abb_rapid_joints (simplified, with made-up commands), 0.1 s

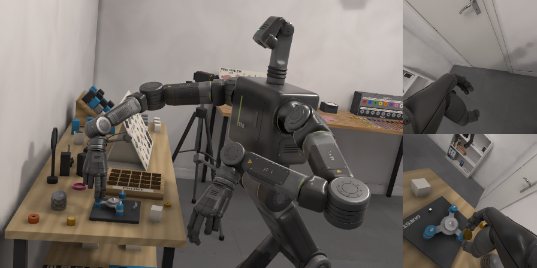R joints 78 31 -96 68 117 -49 -58, 540 -100 67, 0 0 -100, 16 99 0, 30, tips 15 25 124, 24 69 126, 6 70 126, -10 40 66, -22 39 60. L joints 33 69 -46 137 32 -98 92, 359 323 133, 0 0 -100, -81 -59 0, 45, tips 15 -17 124, 24 -77 126, 7 -76 126, -10 -40 66, -22 -39 60. Torso joints 332. Base. Camera 832 1214 690, -42 -87 -27, -91 40 14
T_ROB_R: MoveAbsJ [78.3,30.9,-96.5,68.4,116.5,-49.3,-57.6], v10, fine, tool0;
T_ROB_R: g_MoveTo 29.9;
T_ROB_R: Set_thumb [14.5,24.6,124.1];
T_ROB_R: Set_index [23.7,69.3,125.7];
T_ROB_R: Set_middle [6.2,69.7,125.9];
T_ROB_R: Set_ring [-9.8,40.1,65.8];
T_ROB_R: Set_little [-21.5,38.9,59.6];
T_ROB_L: MoveAbsJ [33.2,68.9,-46.1,137.2,32.2,-97.7,91.7], v10, fine, tool0;
T_ROB_L: g_MoveTo 44.9;
T_ROB_L: Set_thumb [14.9,-16.7,124.1];
T_ROB_L: Set_index [24.0,-76.7,125.5];
T_ROB_L: Set_middle [6.7,-76.4,125.6];
T_ROB_L: Set_ring [-10.1,-40.5,66.4];
T_ROB_L: Set_little [-21.6,-38.6,59.8];
Set_torso [331.9];
Set_base [0.0,0.0,0.0];

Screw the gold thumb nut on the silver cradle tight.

T_ROB_R: MoveAbsJ [78.3,30.7,-96.3,68.0,116.7,-49.9,-58.5], v20, fine, tool0;
T_ROB_R: g_MoveTo 28.3;
T_ROB_R: Set_thumb [14.6,25.6,124.1];
T_ROB_R: Set_index [23.7,67.3,125.2];
T_ROB_R: Set_middle [6.2,67.7,125.3];
T_ROB_R: Set_ring [-9.9,40.1,65.9];
T_ROB_R: Set_little [-21.0,38.9,59.3];
T_ROB_L: g_MoveTo 45.1;
T_ROB_L: Set_thumb [15.0,-16.8,124.1];
T_ROB_L: Set_index [24.0,-76.2,124.8];
T_ROB_L: Set_middle [6.7,-76.4,125.0];
T_ROB_L: Set_ring [-10.2,-40.6,66.5];
T_ROB_L: Set_little [-21.3,-38.6,59.8];
